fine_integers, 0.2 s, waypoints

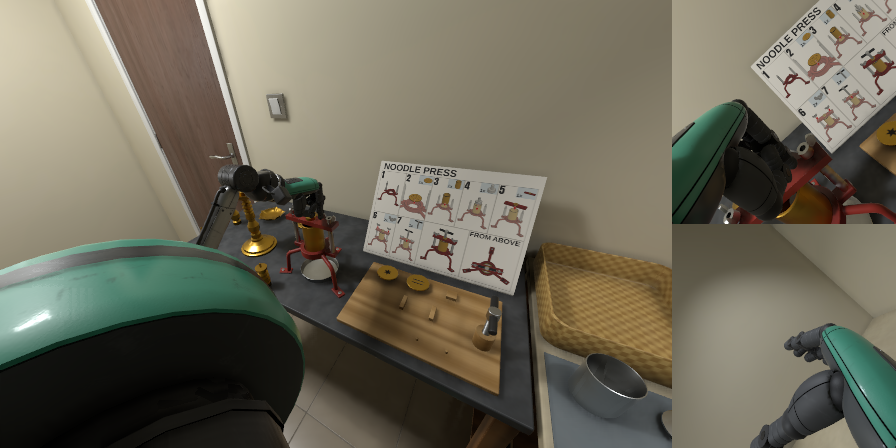R 385 -449 377, 71 70 12, 67 -71 21, 96, tips 15 -12 123, 21 106 124, 4 106 125, -13 107 122, -28 104 102. L 377 523 218, 33 2 -94, -94 -9 -33, 0, tips 21 -44 80, 18 -45 124, 6 -43 75, -10 -40 66, -22 -39 60. Base. Head 52 29. Camera 102 71 520, 49 69 -53, 78 -62 -8
38453,-44903,37652,-16294,-8784,-19961,9600,1493,-1201,12307,2112,10564,12424,394,10633,12532,-1255,10668,12163,-2814,10436,10223,37701,52253,21755,-21290,19395,-3399,0,2095,-4410,8018,1804,-4541,12376,624,-4326,7470,-987,-4050,6603,-2223,-3859,5974,0,0,0,9009,5023

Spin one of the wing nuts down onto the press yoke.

38545,-44864,37634,-16304,-8784,-19955,9600,1492,-1200,12307,2112,10562,12425,393,10631,12533,-1256,10666,12164,-2814,10434,10224,40176,51831,21724,-21296,19370,-3381,0,2119,-4447,7987,1729,-4819,12430,604,-4279,7504,-985,-4051,6594,-2261,-3854,6000,4,1,-3,9002,5025
